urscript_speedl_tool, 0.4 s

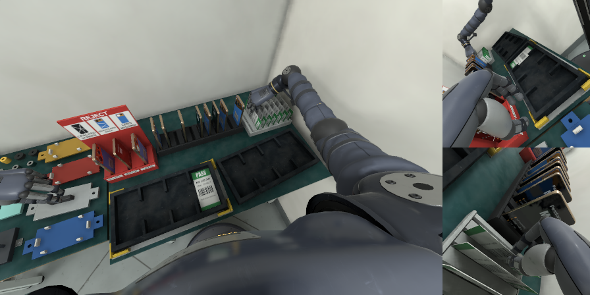R 160 594 577, -12 97 23, -94 -3 -35, 0, tips 15 41 125, 17 54 126, 6 43 74, -10 40 66, -21 39 60. L -475 463 117, 16 99 6, -97 17 -18, 28, tips 15 -26 125, 23 -68 125, 6 -68 125, -10 -40 66, -21 -39 60. Base. Camera 674, 0 85 52, 100 0 0

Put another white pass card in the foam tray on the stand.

speedl(in_tool([-0.002, 0.000, -0.007, 0.00, 0.00, 0.00]), a=5) # right
rq_move(255) # right
set_thumb([0.002, 0.027, -0.012]) # right
set_index([0.004, -0.019, -0.011]) # right
set_middle([0.001, 0.000, -0.009]) # right
set_ring([0.000, 0.000, -0.012]) # right
set_little([0.002, 0.000, -0.009]) # right
speedl(in_tool([0.000, 0.000, 0.000, 0.00, 0.00, 0.00]), a=5) # left
rq_move(181) # left
set_thumb([0.000, 0.000, 0.000]) # left
set_index([0.000, 0.000, 0.000]) # left
set_middle([0.000, 0.000, 0.000]) # left
set_ring([0.000, 0.000, 0.000]) # left
set_little([0.000, 0.000, 0.000]) # left
set_base([0.000, 0.000, 0.000])
